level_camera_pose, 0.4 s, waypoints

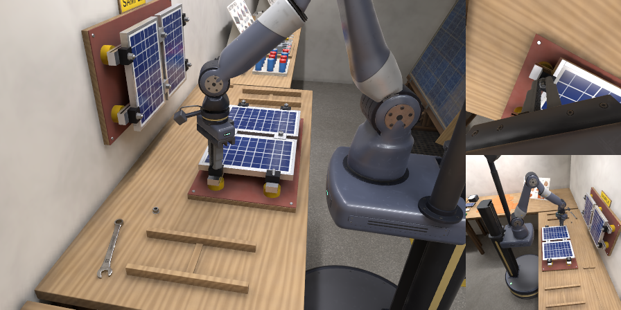R -41 511 807, -1 100 -1, -53 0 85, 12. Base. Camera 604, 0 52 86, 100 -1 0
R490628452499600499447500585012 B500500500

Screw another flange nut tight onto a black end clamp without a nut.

R490628452499600499446500584025
